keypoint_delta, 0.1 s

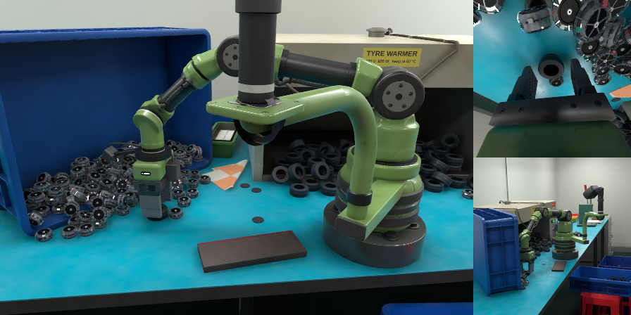R -159 360 667, 0 100 0, 12 0 99, 60. Camera 374, 0 36 93, 100 -1 0

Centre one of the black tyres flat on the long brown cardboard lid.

R499515500
